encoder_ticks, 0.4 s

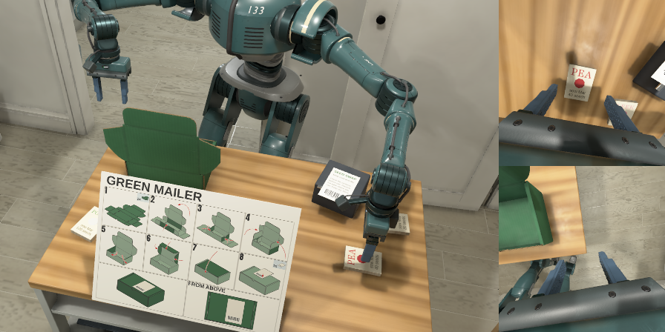R joints 78 52 -68 113 83 -98 33, 445 -209 1018, 12 6 -99, 42 -91 0, 62. L joints 77 68 -72 56 83 -92 -84, 469 593 961, -1 0 -100, -95 -31 1, 88. Torso joints 414. Base. Camera 1254 681 1895, -63 -34 -70, -52 86 5
2930,2637,1274,3330,2996,938,2428,62,2919,2819,1224,2688,2991,999,1090,88,414,0,0,2048

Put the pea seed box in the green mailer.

2930,2637,1274,3330,2996,938,2428,62,2918,2813,1224,2672,2980,1009,1092,88,414,0,0,2048
